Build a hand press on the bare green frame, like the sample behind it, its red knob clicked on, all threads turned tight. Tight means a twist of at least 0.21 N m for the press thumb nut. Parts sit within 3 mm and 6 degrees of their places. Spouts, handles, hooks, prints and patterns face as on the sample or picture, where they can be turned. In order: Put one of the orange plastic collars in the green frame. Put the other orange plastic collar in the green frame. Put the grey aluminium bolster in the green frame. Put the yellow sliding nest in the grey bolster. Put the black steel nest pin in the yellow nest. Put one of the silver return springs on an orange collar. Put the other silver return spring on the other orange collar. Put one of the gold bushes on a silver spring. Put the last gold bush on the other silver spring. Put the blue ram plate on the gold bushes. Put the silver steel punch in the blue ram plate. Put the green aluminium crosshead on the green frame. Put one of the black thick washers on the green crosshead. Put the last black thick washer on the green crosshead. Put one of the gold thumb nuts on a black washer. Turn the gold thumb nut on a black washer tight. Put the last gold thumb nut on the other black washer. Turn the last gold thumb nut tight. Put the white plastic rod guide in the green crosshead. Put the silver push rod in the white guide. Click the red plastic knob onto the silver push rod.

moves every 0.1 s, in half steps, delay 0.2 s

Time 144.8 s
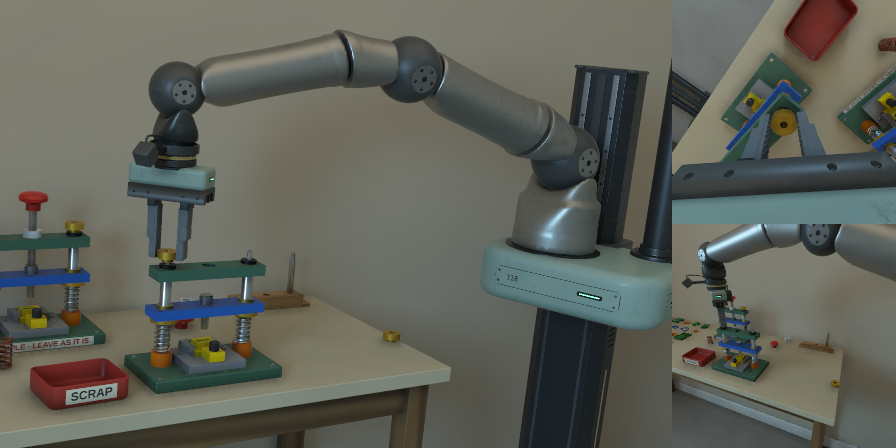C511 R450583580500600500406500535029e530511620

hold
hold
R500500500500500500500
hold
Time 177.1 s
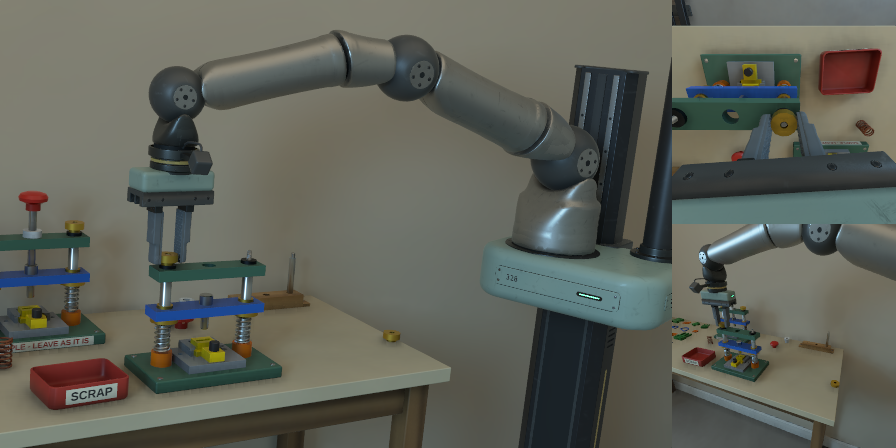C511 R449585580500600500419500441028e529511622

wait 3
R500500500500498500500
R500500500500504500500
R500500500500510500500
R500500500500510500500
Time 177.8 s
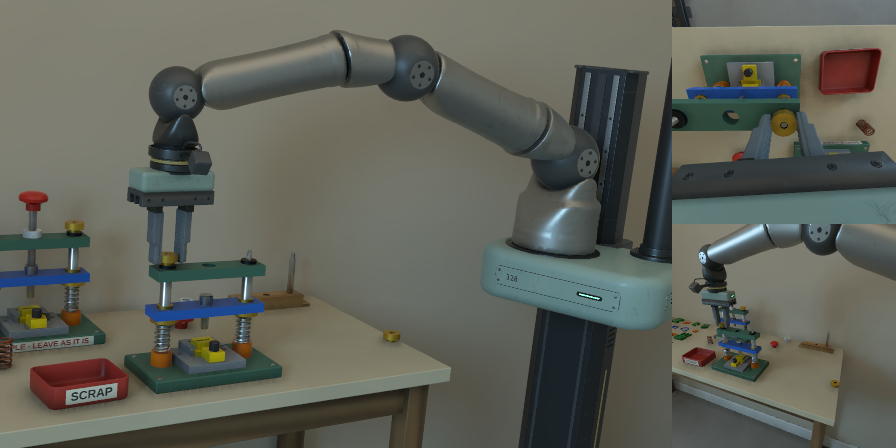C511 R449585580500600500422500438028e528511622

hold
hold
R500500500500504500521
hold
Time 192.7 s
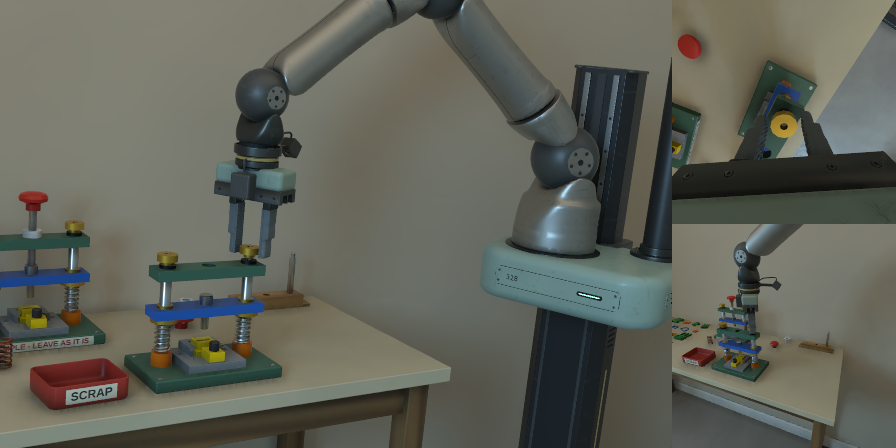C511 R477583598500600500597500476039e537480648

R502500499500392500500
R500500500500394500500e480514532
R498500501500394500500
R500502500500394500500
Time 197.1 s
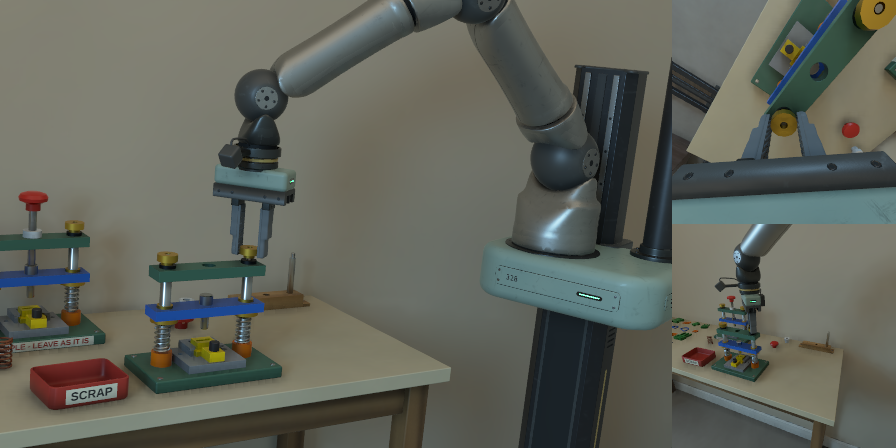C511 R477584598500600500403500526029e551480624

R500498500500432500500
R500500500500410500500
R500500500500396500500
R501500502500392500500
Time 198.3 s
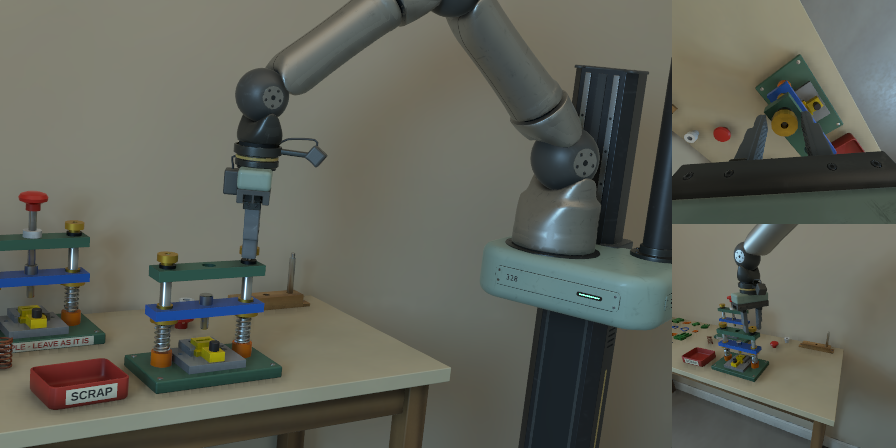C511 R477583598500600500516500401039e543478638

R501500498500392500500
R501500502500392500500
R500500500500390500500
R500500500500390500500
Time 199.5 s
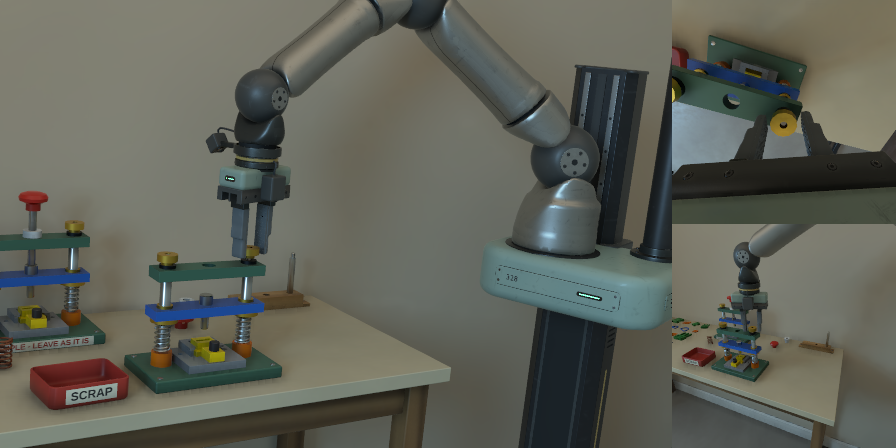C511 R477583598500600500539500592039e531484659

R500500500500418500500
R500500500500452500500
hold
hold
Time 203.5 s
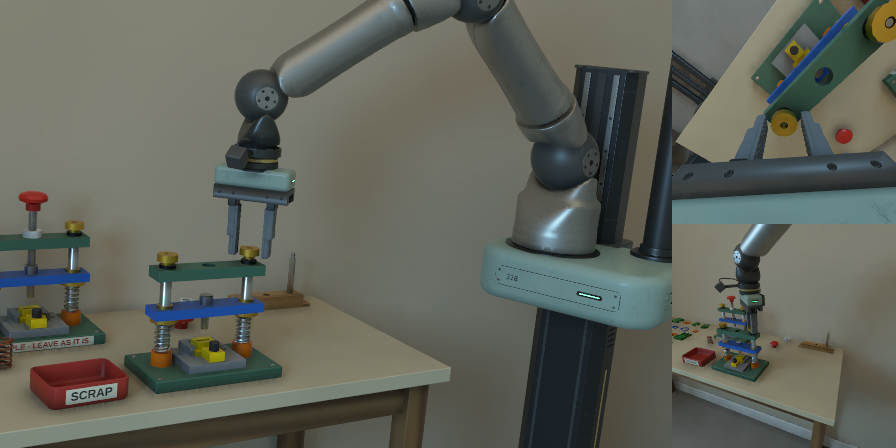C511 R476584598500600500400500500038e550479626

R500500500500392500500
R500500500500392500500
R500500500500392500500
R500500500499392498500
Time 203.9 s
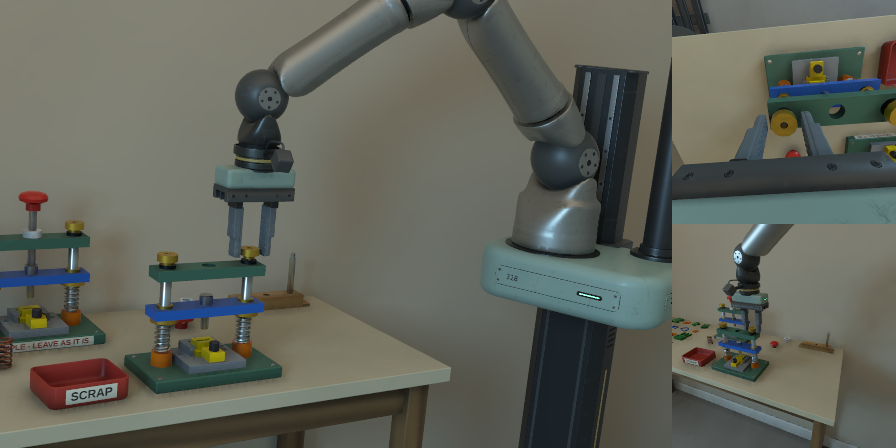C511 R477584598500600500430500428038e547478632

R501500502499390498500
R501500502500390500500
R500500500500392500500e482502532
R499500498500392500500
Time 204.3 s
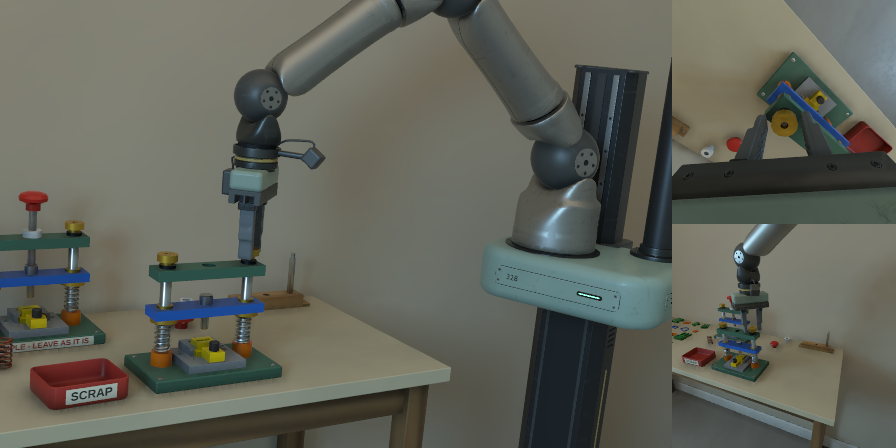C511 R477584599500600500496500400038e544478637

R498500501500392500500
R502500499500392500500
R502500499500392500500
R500500500500390500500
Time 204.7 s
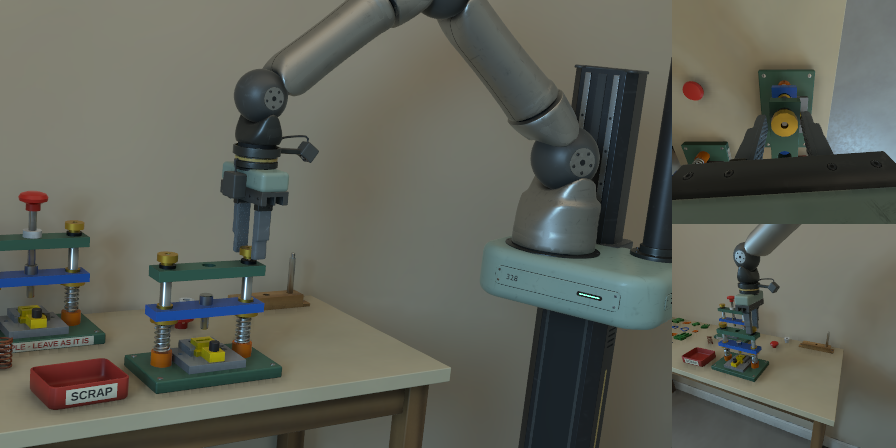C511 R477584598500600500577500437038e539479645

R500500500500390500500
R500500500500392500500
R500502500500392500500e478514535
R500502500500392500500
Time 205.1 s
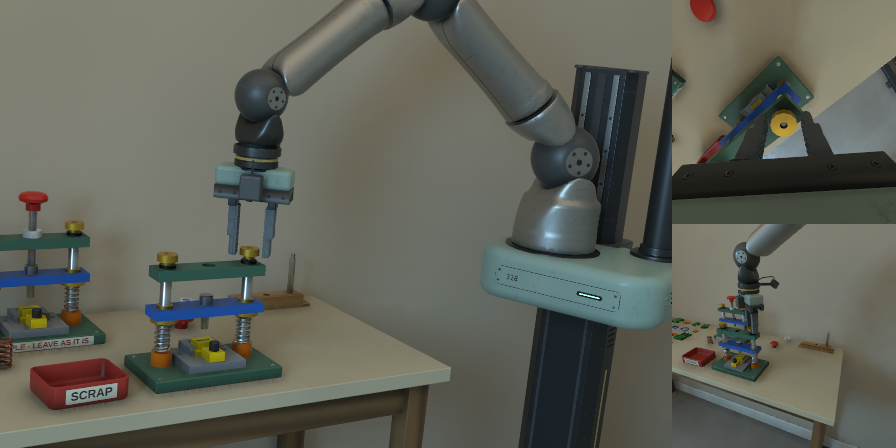C511 R477584598500600500599500514038e536480651

R501500502500392500500
R500500500500392500500
R500500500500392500500
R500500500499392498500
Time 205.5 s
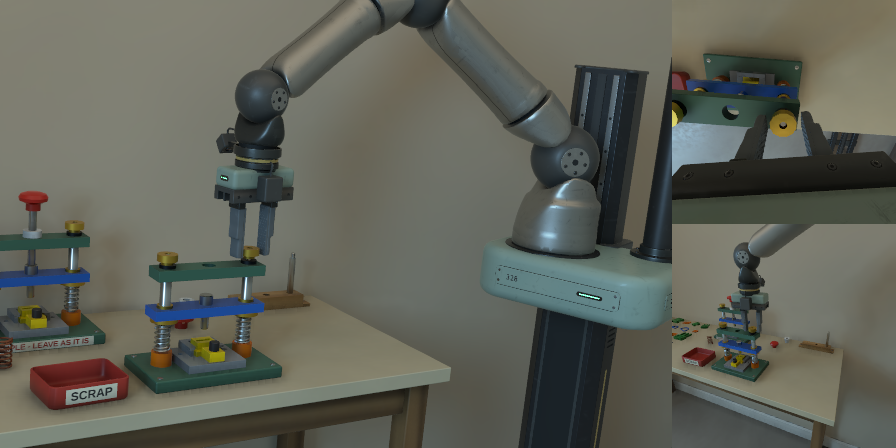C511 R477584598500600500557500582038e531484657

R500500500499402498500
R500500500500420500500
R500500500500452500500
R500500500
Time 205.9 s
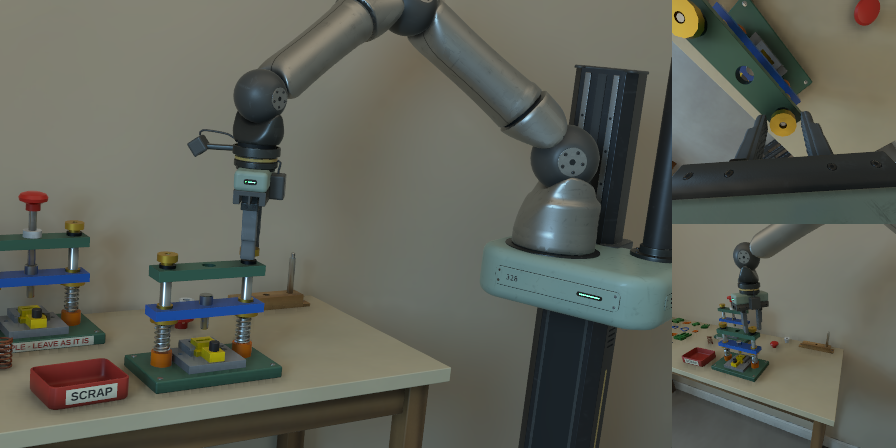C511 R476584598500600500488500599038e528487662

hold
hold
R500500500500534500461
R500500500500570500500
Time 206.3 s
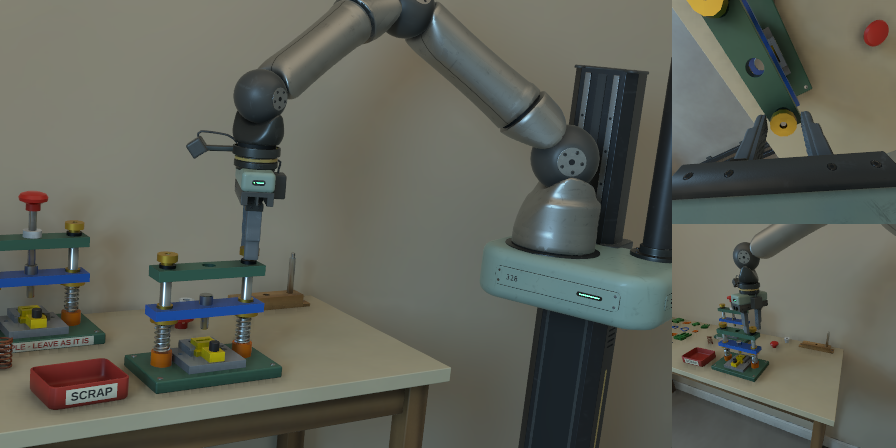C511 R476584598500600500481500598038e528487663

R500500500500592500500
R501500502500604500500e515484479
R501500502501608502500
R501500502501610502500
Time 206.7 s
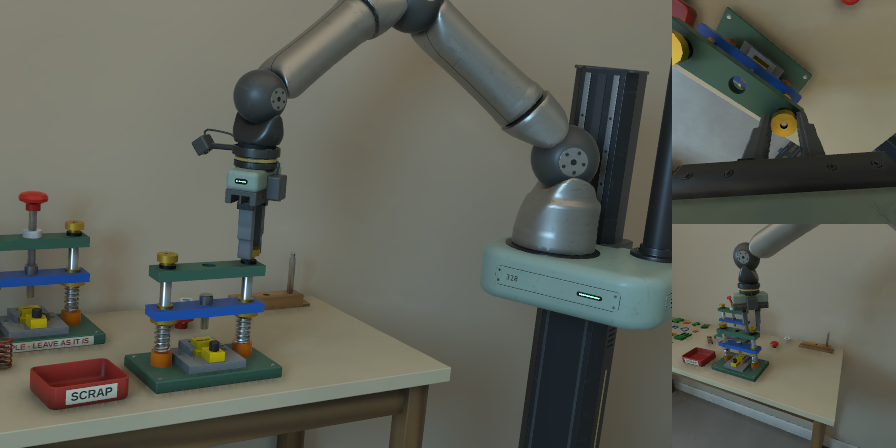C511 R476584598501600500543500590028e531484658

R501500502500610500500
R501500502500610500500
R501500502502608499500
R501500502502608499500
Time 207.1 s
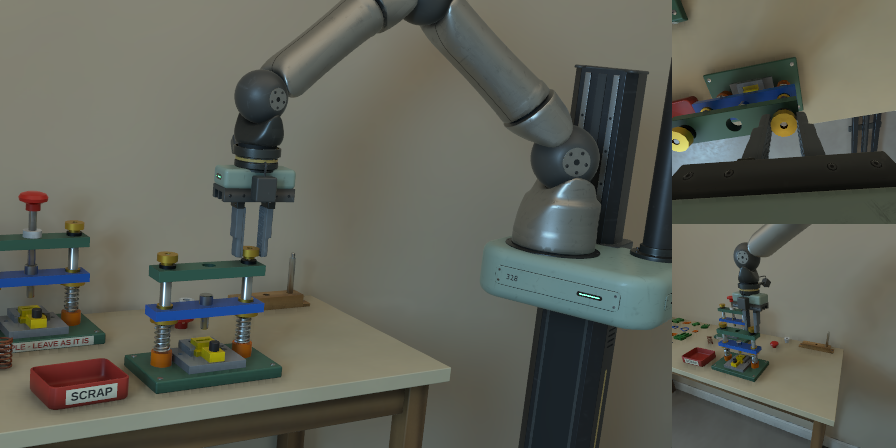C511 R476584598500600499596500529028e535481652

R501500502500610500500
R501500502500610500500e515494477
R501500502502608499500
R501500502500608500500
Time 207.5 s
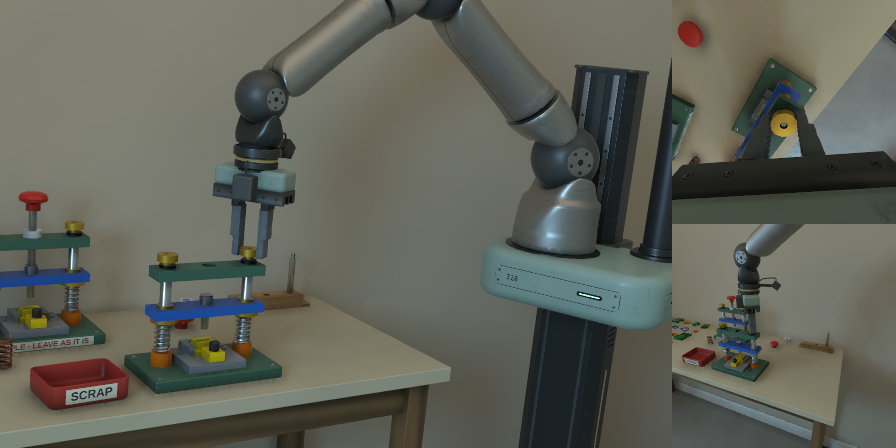C511 R476584598500600500586500449028e539479646

R501500502500610500500
R501500502500610500500
R501500502500608500500
R501500502500608500500
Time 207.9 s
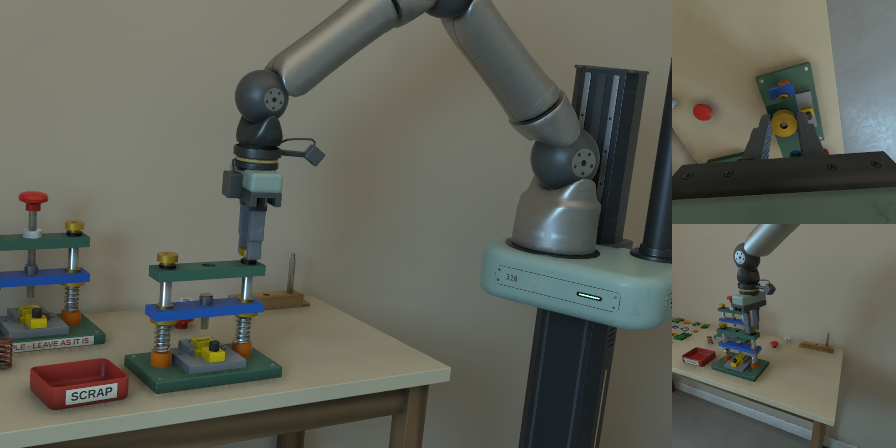C511 R476584598500600500520500402028e542478640

R501500502500608500500
R501500502500608500500
R501500502500610500500
R501500502500610500500e512502476
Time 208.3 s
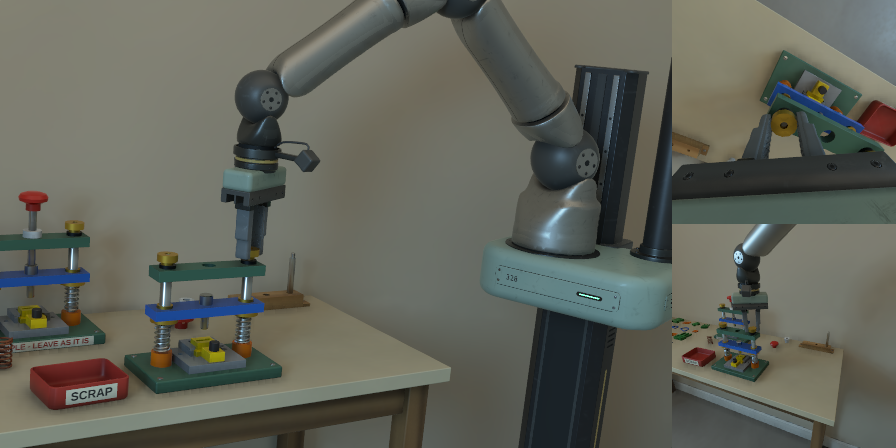C511 R476584598500600500442500418028e546478633

R500500500500608500500
R500500500500606500500
R500498500500598500500
R500498500500582500500
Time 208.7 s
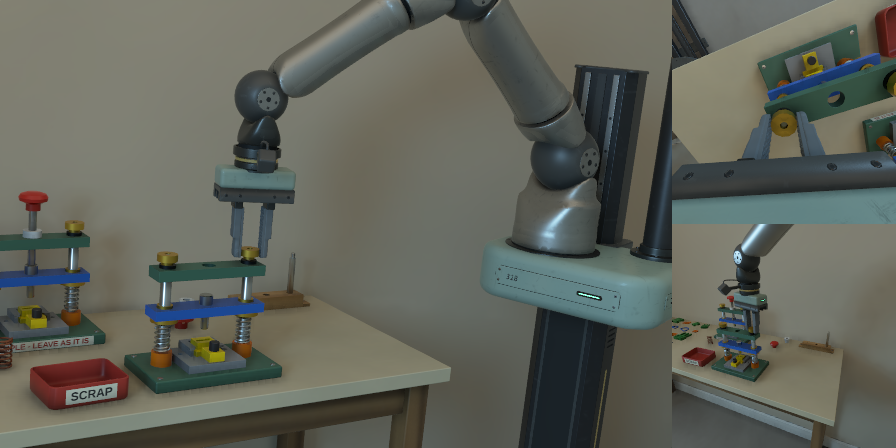C511 R477584598500600500401500487028e549479627

R500498500500548500500
hold
hold
R500498500500500500500
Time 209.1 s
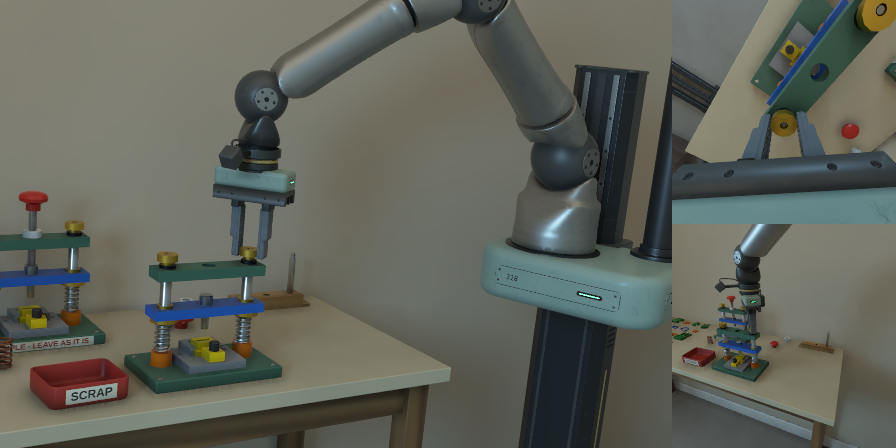C511 R477584598500600500403500526028e551480624

hold
R500498500500482500511
R500498500500448500500
R501500502500420500500
R501502502500402500500
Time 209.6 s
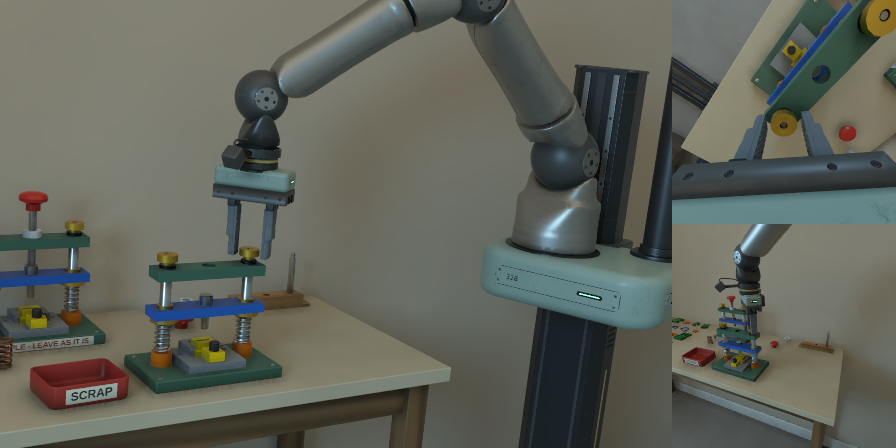C511 R477584598500600500400500508039e550479625

R500500500500394500500
R500500500500392500500
R500500500500392500500
R500500500500390500500
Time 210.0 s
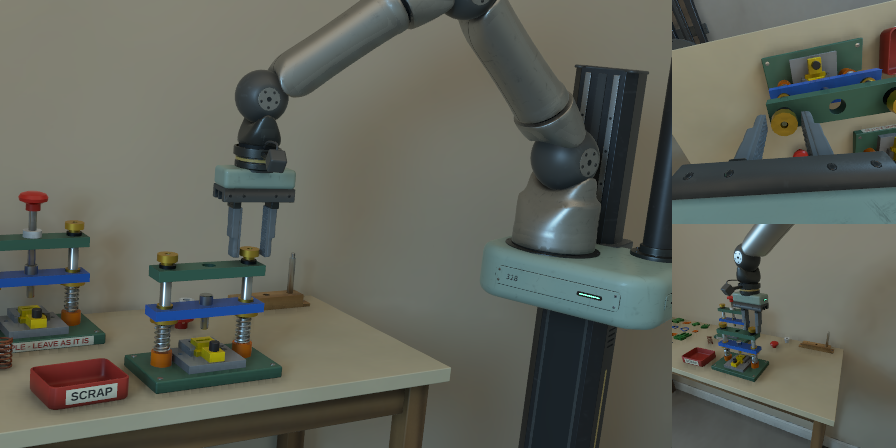C511 R476584599500600500423500436039e547478631

R500500500500390500500e480500534
R500500500500392500500
R500500500500392500500
R502500499500392500500
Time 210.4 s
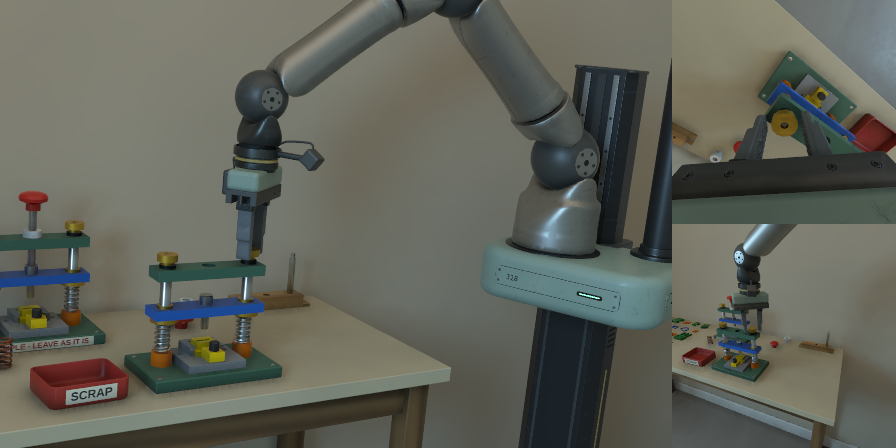C511 R476584599500600500495500400039e543478638

R500500500500392500500
R500500500500390500500
R500502500500390500500
R500502500500392500500
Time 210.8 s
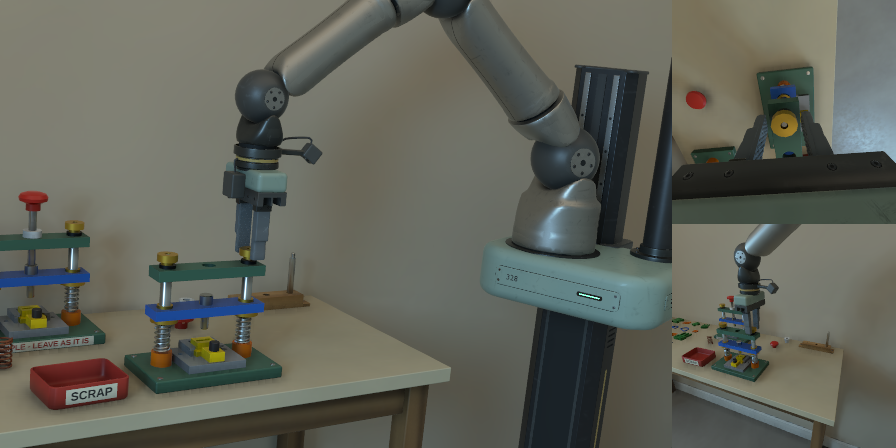C511 R477584598500600500571500429039e540479644

R500500500500392500500
R500498500500392500500e480510532
R500500500500392500500
R500502500500392500500
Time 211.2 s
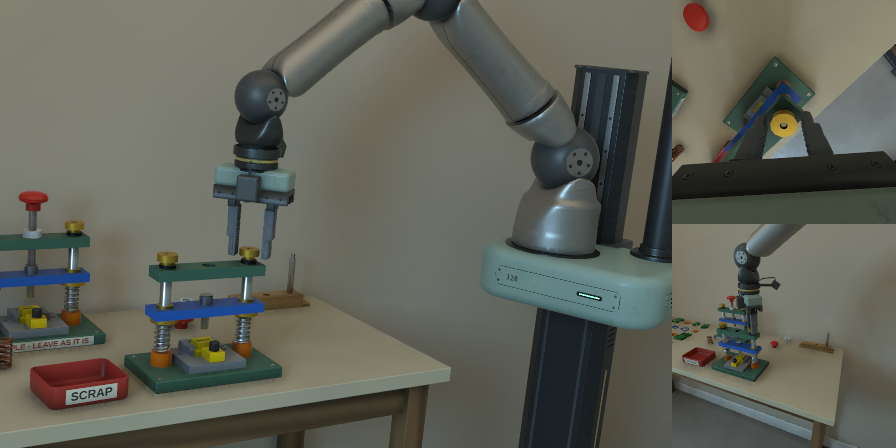C511 R477584598500600500600500504039e536480650

R500500500500392500500
R500500500500390500500
R500500500500390500500
R500500500500392500500
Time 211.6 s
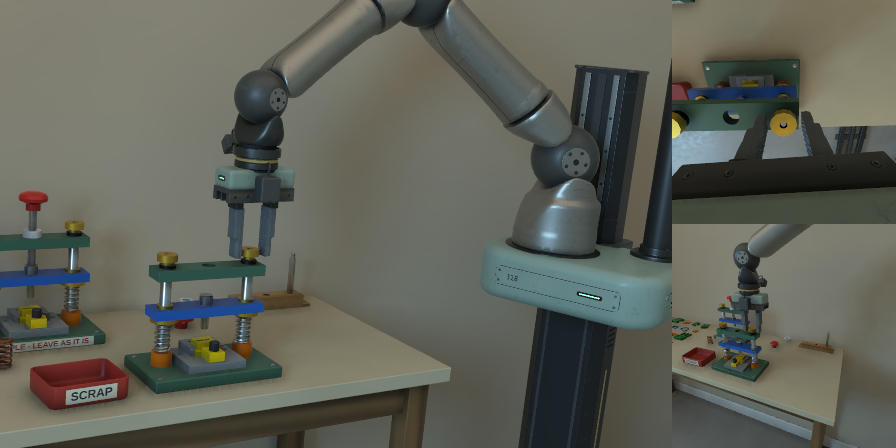C511 R476584598500600500565500576039e532483656

R500500500500398500500e481518530
R500500500500408500500
R500502500500434500500
R500500500500470500500
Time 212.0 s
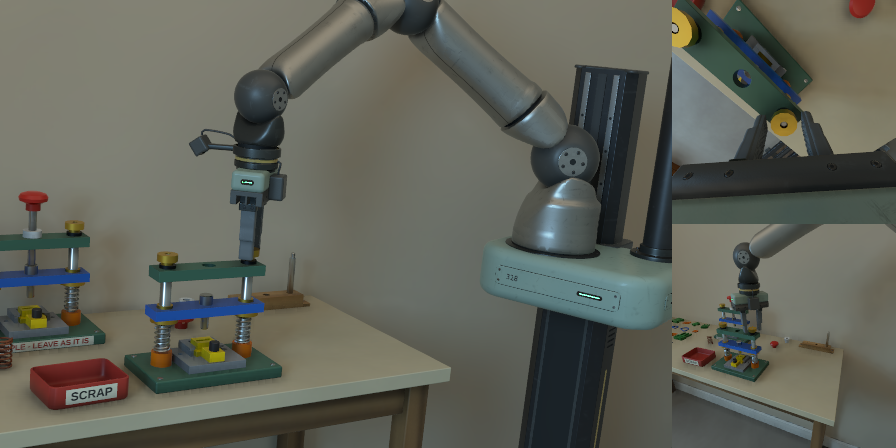C511 R476584598500600500493500600039e528487662

hold
hold
hold
R500500500500536500461
R500500500500572500500
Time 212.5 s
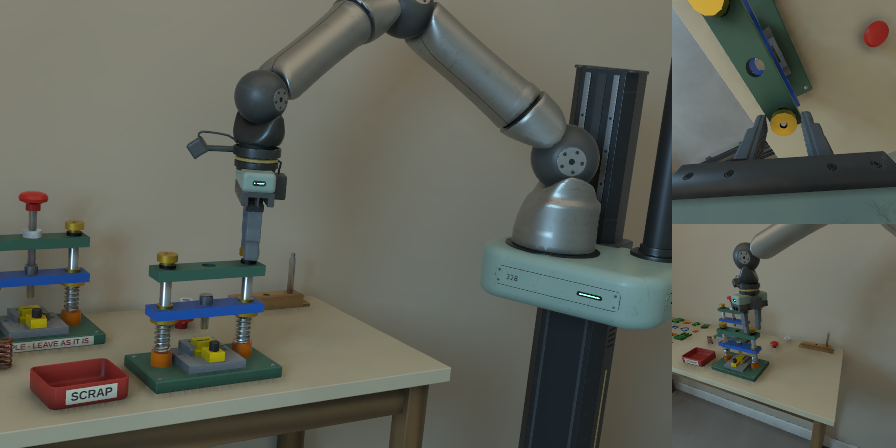C511 R476584598500600500480500598039e527488663

R502500499500592500500
R501500502500602500500
R501500502500608500500
R501500502500610500500
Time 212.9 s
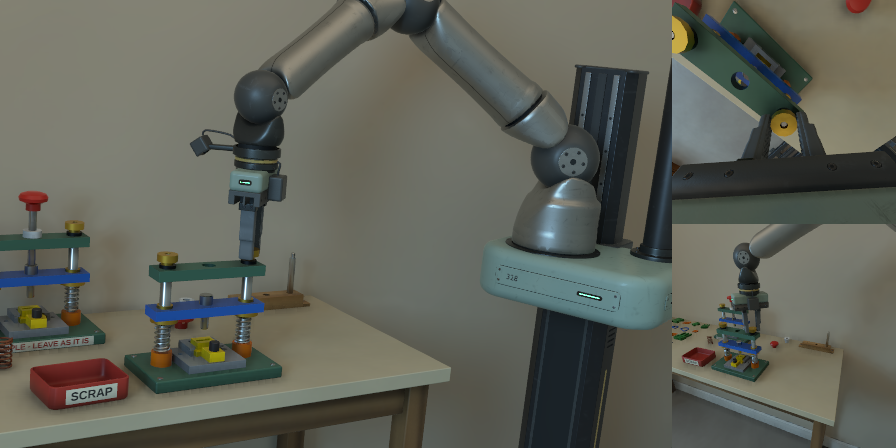C511 R477584598500600500534500594029e531484658

R501500502500610500500e516488477
R501500502500608500500
R501500502500608500500
R501500502502610499500
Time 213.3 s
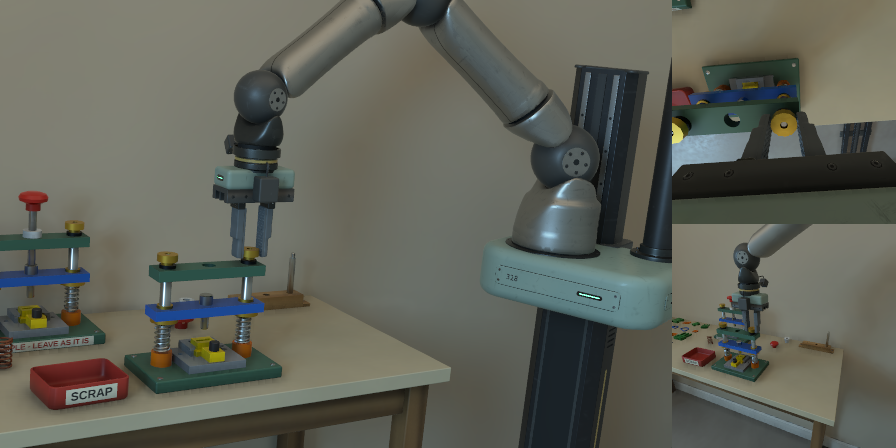C511 R476584598500600500592500538029e534482653

R501500502502610499500
R501500502502608499500
R501500502502608499500
R501500502502610499500
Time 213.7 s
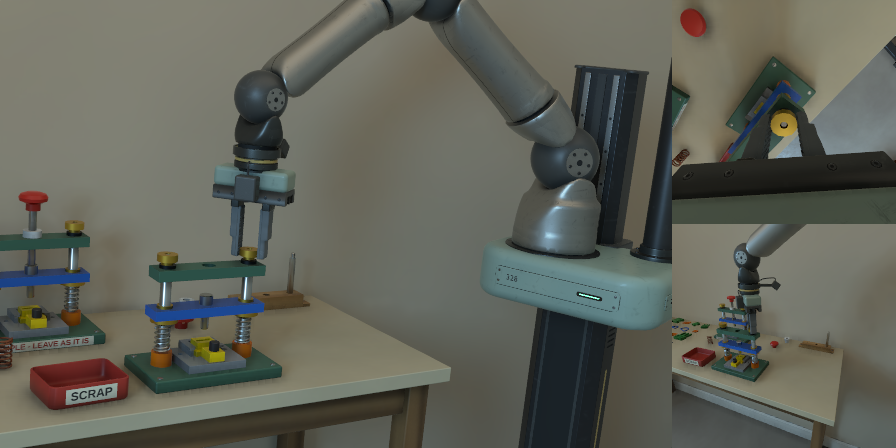C511 R476584598500600499591500458029e539479646

R501500502500610500500
R501500502500610500500e512498476
R501500502502608499500
R501500502500608500500
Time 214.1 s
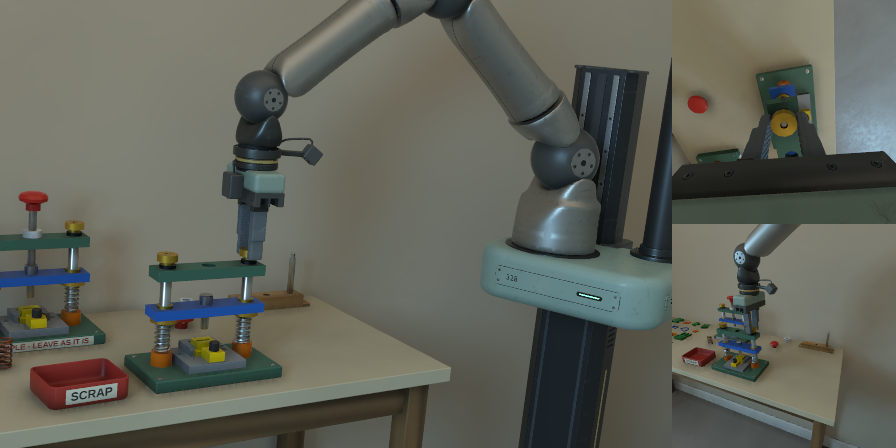C511 R476584598500600500531500405029e542478640

R501500502500610500500
R501500502500608500500
R500500500500608500500
R500500500500610500500
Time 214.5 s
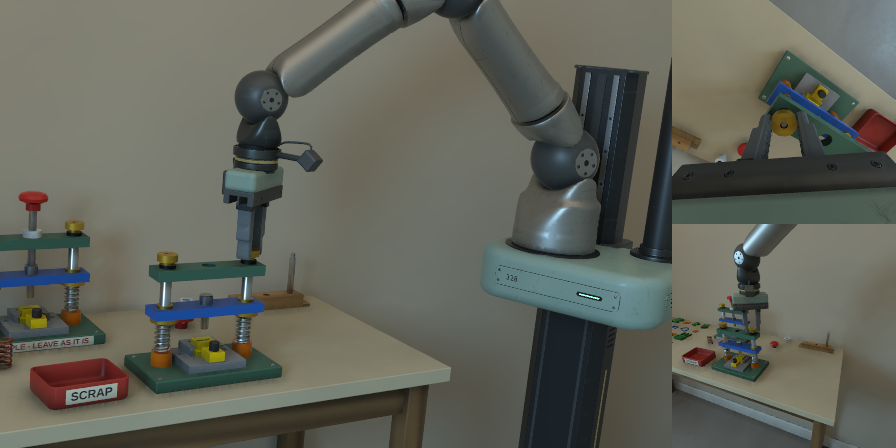C511 R476584598500600500451500413029e546478633

R500500500500608500500
R500500500500606500500
R500500500500598500500
R500500500500582500500
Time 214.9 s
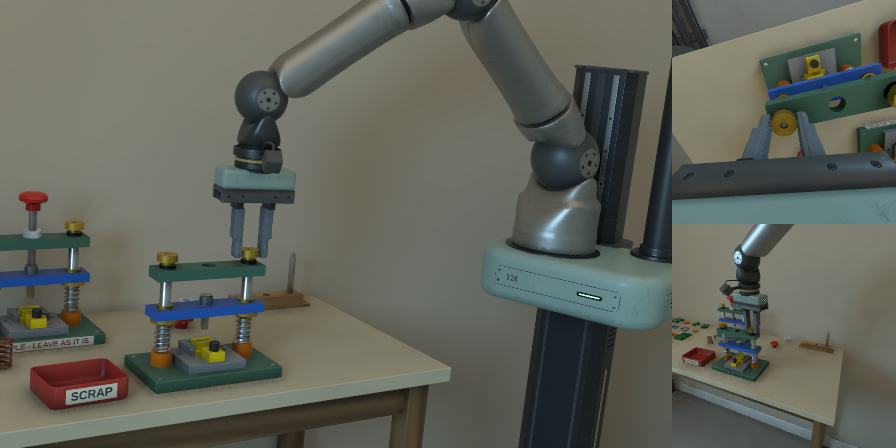C511 R477584598500600500403500477029e549479627

R500500500500548500500
hold
hold
R500500500500468500510e492496515
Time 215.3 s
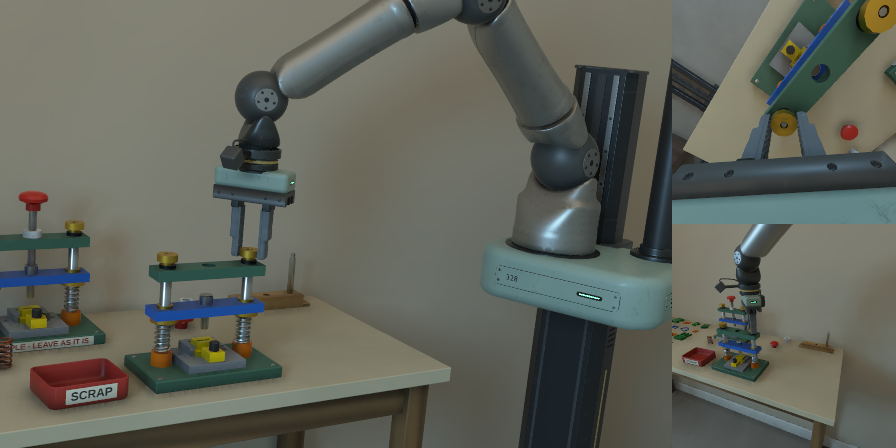C511 R477584598500600500403500526029e551480623

R500500500500432500500
R500500500500412500500
R500500500500402500500
R500500500500396500500
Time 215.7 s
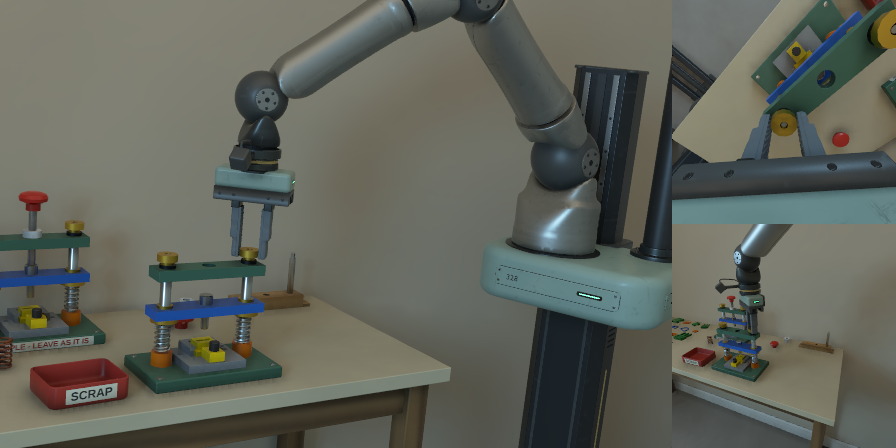C511 R477584598500600500400500493029e549479627

R500500500500396500500
R500500500500396500500
R500500500500398500500
R500500500500398500500
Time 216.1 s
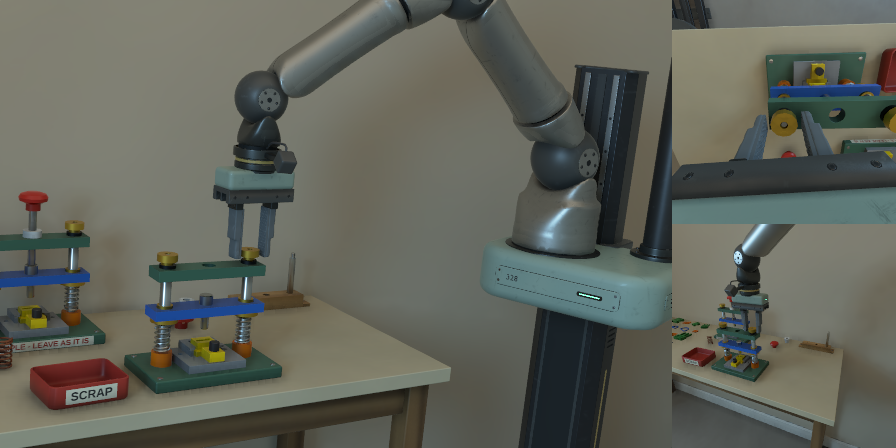C511 R476584598500600500434500425039e546478633

R501500502500396500500
R500500500500396500500e480502532
R500500500500396500500
R500500500500396500500
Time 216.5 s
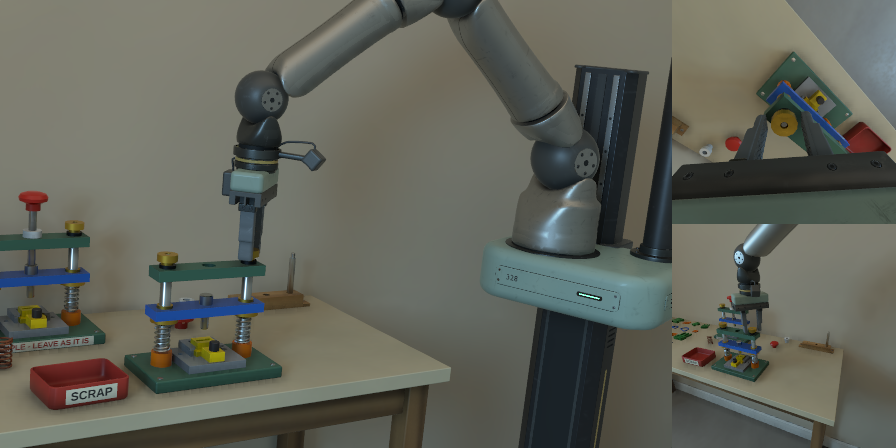C511 R477584598500600500507500400039e542478639

R502500499500396500500
R500500500500398500500
R498500501500398500500
R500500500500396500500
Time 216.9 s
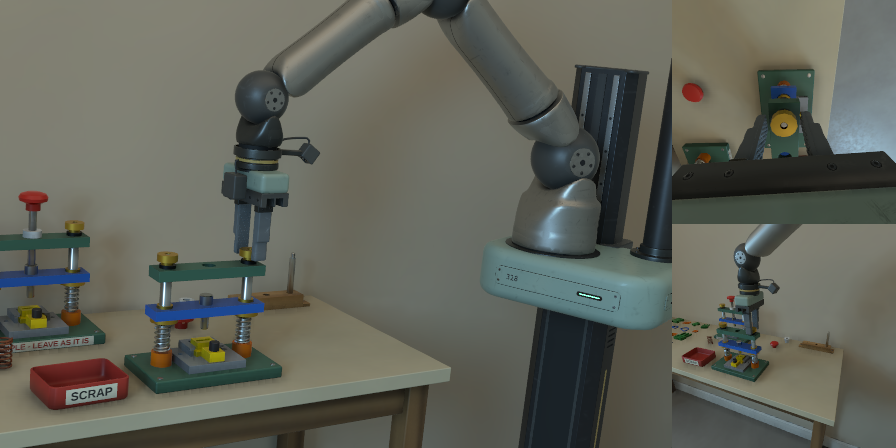C511 R477584598500600500569500428039e540479644

R500500500500396500500
R500502500500398500500
R500502500500398500500
R500500500500396500500e480514532
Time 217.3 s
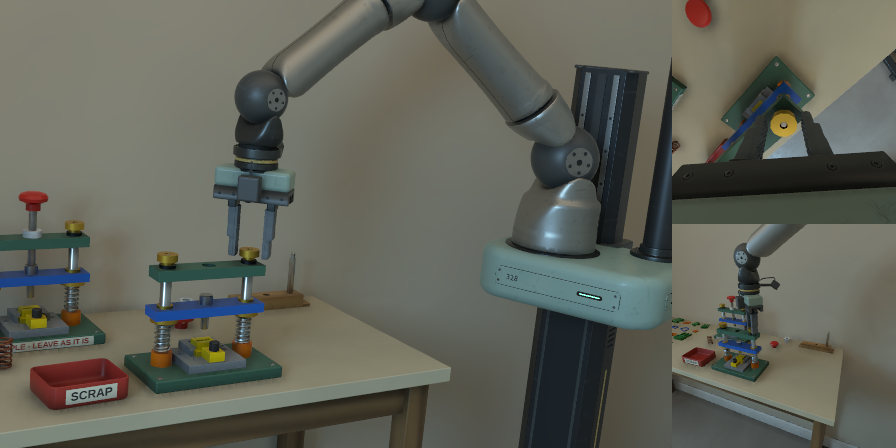C511 R476584598500600500600500507039e535481651

R500500500500396500500
R501500502500398500500
R502500499500396500500
R502500499500396500500
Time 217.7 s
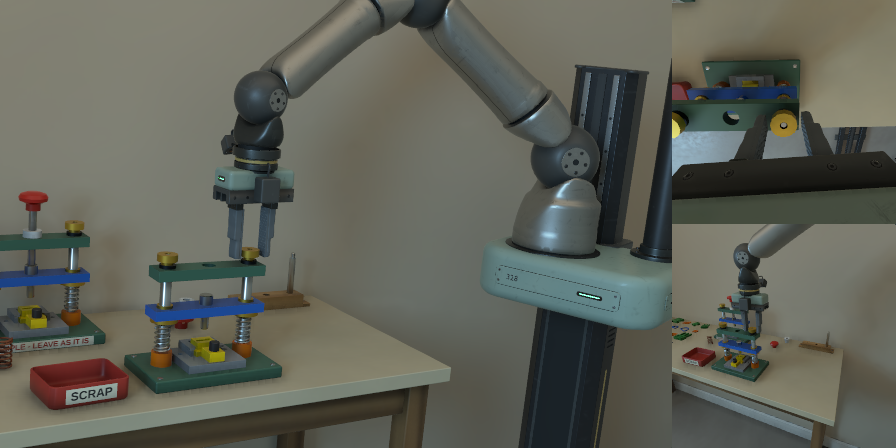C511 R476584598500600500565500576039e531484657

R498500501500398500500
R500500500500408500500
R500500500500424500500
R500500500500456500500
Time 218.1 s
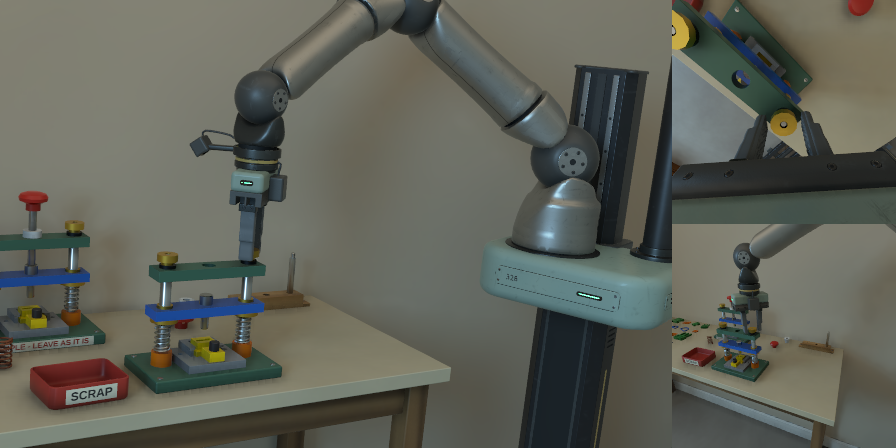C511 R477584599500600500494500600039e528487662

R500502500499484498500
hold
R500500500
R502498499501506502461
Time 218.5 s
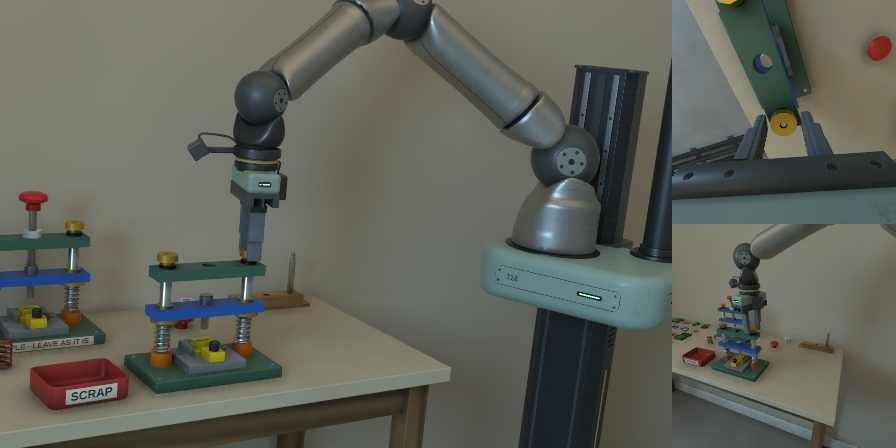C511 R477584598500600500466500594039e527488664

R500500500501534502500
R500500500500566500500e508492490
R500500500500586500500
R500500500500598500500
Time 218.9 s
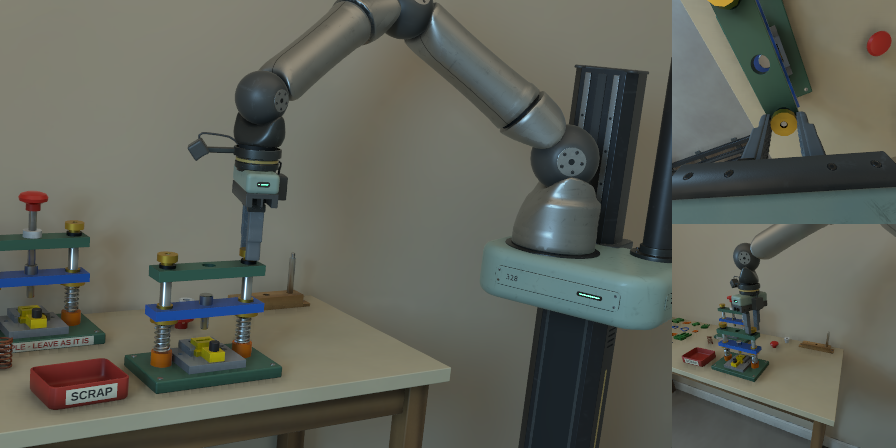C511 R477584598500600500483500599028e528487662

R498500501500604500500
R499500502500604500500
R499500502500604500500
R499500502500604500500
